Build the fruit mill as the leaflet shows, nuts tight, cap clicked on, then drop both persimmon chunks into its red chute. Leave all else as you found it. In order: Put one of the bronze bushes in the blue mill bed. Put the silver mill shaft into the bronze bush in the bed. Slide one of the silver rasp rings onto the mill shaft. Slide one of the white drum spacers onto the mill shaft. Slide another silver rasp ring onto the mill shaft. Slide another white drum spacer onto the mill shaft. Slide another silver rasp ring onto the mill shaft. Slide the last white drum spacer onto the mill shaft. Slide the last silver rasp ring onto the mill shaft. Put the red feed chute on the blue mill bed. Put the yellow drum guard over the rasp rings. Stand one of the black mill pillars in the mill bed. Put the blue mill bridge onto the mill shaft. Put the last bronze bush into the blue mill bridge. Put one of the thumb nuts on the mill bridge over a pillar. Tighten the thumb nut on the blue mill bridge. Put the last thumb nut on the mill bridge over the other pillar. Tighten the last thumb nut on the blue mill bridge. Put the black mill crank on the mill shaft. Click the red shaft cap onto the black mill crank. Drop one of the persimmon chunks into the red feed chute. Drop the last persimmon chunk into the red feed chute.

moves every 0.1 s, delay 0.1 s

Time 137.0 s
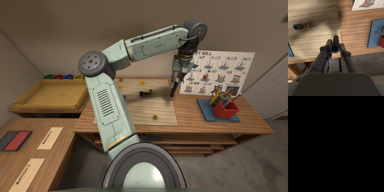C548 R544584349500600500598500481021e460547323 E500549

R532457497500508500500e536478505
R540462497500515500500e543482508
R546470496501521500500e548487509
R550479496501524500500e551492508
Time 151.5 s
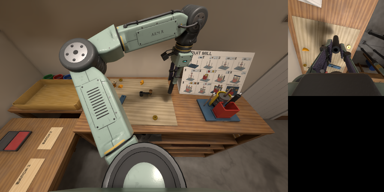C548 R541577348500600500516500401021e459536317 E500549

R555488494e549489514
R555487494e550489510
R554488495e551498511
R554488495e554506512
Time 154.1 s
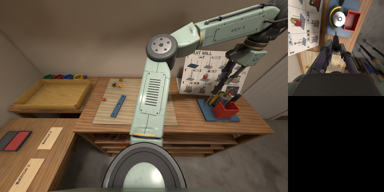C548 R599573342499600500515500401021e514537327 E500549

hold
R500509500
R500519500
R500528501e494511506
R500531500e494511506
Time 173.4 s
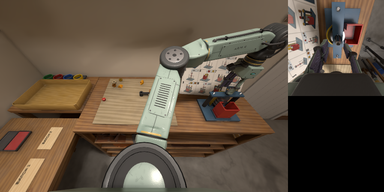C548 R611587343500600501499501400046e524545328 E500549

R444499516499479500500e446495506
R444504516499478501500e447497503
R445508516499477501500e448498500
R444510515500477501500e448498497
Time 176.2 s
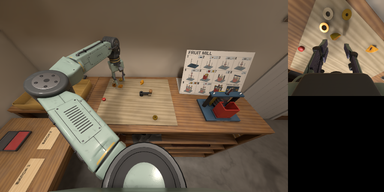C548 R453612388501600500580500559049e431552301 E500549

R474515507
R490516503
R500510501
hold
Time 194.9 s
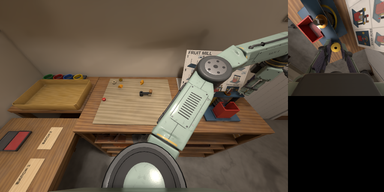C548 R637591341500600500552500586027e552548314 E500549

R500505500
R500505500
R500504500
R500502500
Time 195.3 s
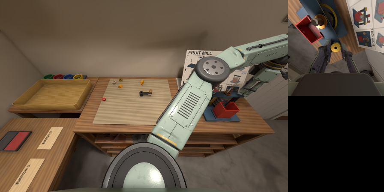C548 R637593341500600500552500586027e552549315 E500549

hold
hold
R500501500500515500500
R500500500500531500500e500500500
R500500500500544500500
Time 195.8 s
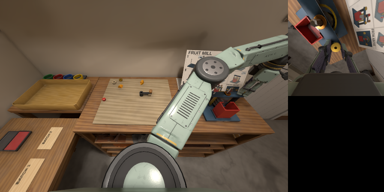C548 R637593341500600500558500582027e552549316 E500549

R500500500500552500500
R500500499500556500500e500501500
R500500499500556500500
R500500499500556500500
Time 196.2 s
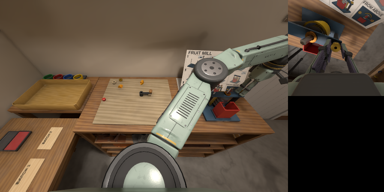C548 R637593341500600500597500525027e552550316 E500549

R500500499500556500500e500502501
R500500499500557500500
R500500499500557500500
R500500500499557500500e500502500
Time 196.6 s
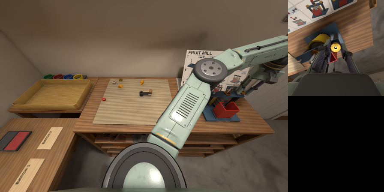C548 R637593341500600500585500447027e552551316 E500549

R499500500499556500500
R499500500500557500500
R499500500500556500500e499501501
R499500500499557500500
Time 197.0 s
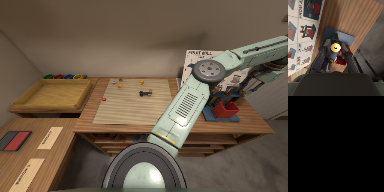C548 R636593341500600500520500402027e552552316 E500549

R500500500500556500500
R500500500500557500500e499501501
R500500500499557500500
R500500500500556500500
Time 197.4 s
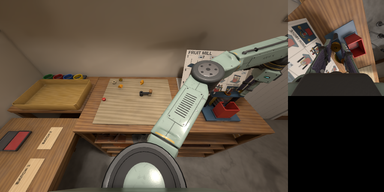C548 R636593341500600500442500419027e552553317 E500549

R500500500500556500500e500501500
R500500501499556500500
R500500501500557500500
R500500501500557500500e500500500
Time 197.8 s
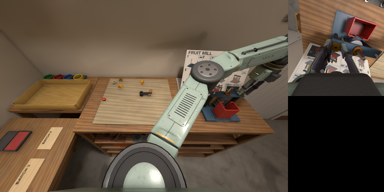C548 R636593341500600500401500486027e552553317 E500549

R500500500500557500500
R500500500500557500500
R500500500500554500511e500500500
R500500500500537500500
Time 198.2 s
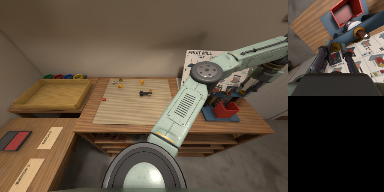C548 R636593341500600500422500562027e552554317 E500549

R500500500500517500500
hold
hold
R500500500500500500500
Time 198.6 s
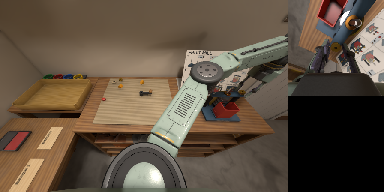C548 R636593341500600500448500586038e552554317 E500549

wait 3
R500500500500484500500
R500500500500467500500
R500500500500452500500
R500500499500444500500e499497500
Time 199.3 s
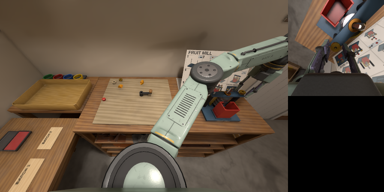C548 R636593341500600500431500572038e552554317 E500549

R500500499500440500500
R500500500500440500500
R500501500500439500500e500497499
R500500500500439500500
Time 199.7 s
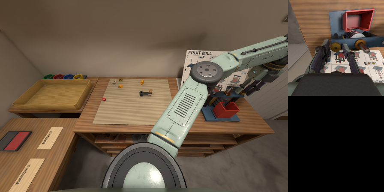C548 R636593341500600500400500497038e552554317 E500549

R500499500500439500500
R500500500500440500500e500498500
R500500500500439500500
R500499500500438500500
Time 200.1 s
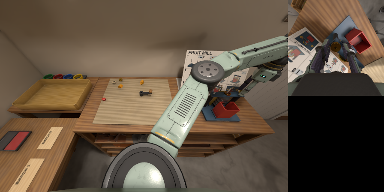C548 R636593341500600500437500422038e552553317 E500549

R500500499500439500500e500497499
R501501500500439500500
R501500500500439500500
R500500500500439500500e500497499
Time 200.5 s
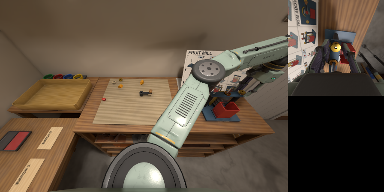C548 R636593341500600500520500402038e552552316 E500549

R500500500500440500500
R500499500500439500500
R500500501500440500500e500497499
R500501501500440500500
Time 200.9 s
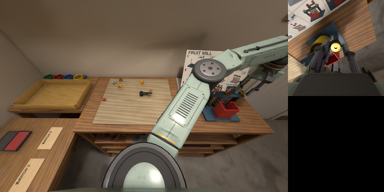C548 R637593341500600500589500453038e552551316 E500549

R500500500500439500500
R500500500500439500500e499495498
R500500500500440500500
R500499500500440500500
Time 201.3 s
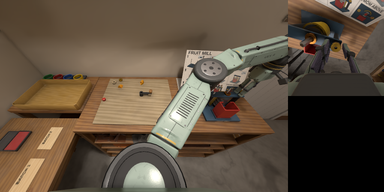C548 R637594341500600500592500538038e552550316 E500549

R500500500500440500500
R500500501500443500482e499495499
R500500500500461500500
R500499500500481500500
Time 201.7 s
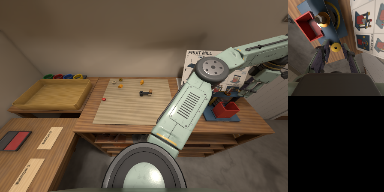C548 R636593341500600500532500595037e552549315 E500549

hold
hold
hold
R499500500500516500500
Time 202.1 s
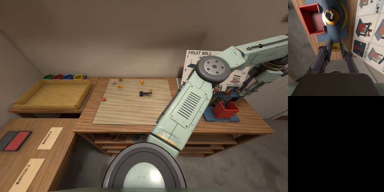C548 R637593341500600500516500599028e552548315 E500549

R500500500500533500490
R500500500500547500500
R500500500500556500500e499502500
R500500500500561500500
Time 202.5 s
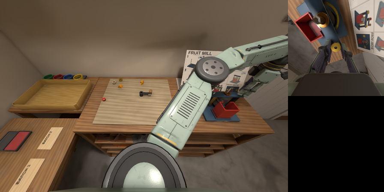C548 R637593341500600500553500585027e552549316 E500549

R500500500500562500500
R500500500500561500500e499503501
R500500500500560500500
R500500500500560500500e499500500
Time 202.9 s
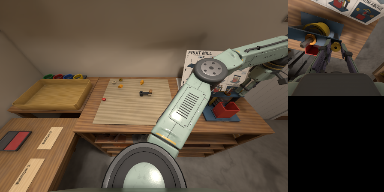C548 R637593341500600500599500514027e552550316 E500549

R500500500500561500500
R500500500500562500500
R500500500500561500500e500502501
R500500500500560500500
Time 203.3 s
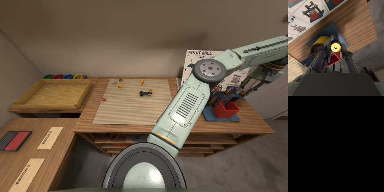C548 R636593341500600500574500433027e552551316 E500549

R500500500500562500500
R500500500499562500500e500502500
R500500500499561500500
R500500500500561500500
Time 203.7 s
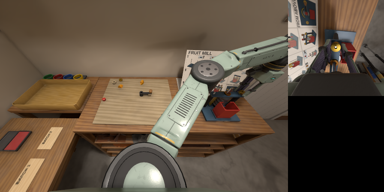C548 R636593341500600500496500400027e552552317 E500549

R500500500500562500500e500501500
R500500500500560500500
R500500500500561500500
R500500500500562500500e501501501
